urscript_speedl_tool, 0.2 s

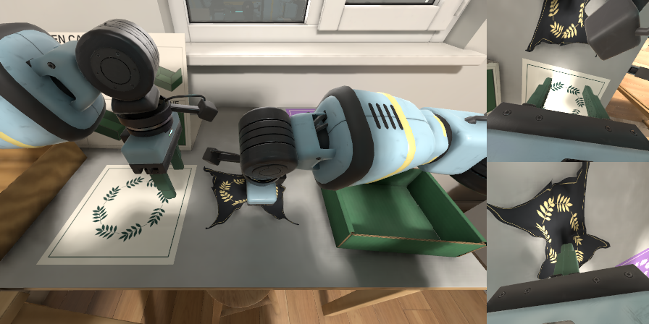R 30 344 257, 1 93 38, -1 -38 93, 0. L -136 278 229, 0 100 -1, 2 -1 -100, 60. Base. Head 0 46. Camera 1152, 0 72 70, 100 0 0

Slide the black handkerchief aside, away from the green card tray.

speedl(in_tool([0.006, -0.009, 0.039, 0.00, 0.00, 0.00]), a=5) # right
rq_move(255) # right
speedl(in_tool([0.000, 0.000, 0.000, 0.00, 0.00, 0.00]), a=5) # left
rq_move(115) # left
set_base([0.000, 0.000, 0.00])
set_head([0.00, 0.00])
